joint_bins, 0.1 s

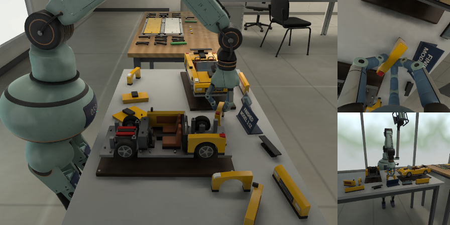R joints 5 45 85 1 44 5, 564 -52 68, 0 0 -100, 98 -19 0, 12, tips 0 -23 146, 4 7 144, -9 7 143. Torso joints 303. Base. Camera 390 -942 550, -2 87 -49, 100 2 0

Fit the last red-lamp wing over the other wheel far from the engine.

130 125 128 128 132 114 0 128 128 128 128 127 128 128 128 128 128 128 128 128
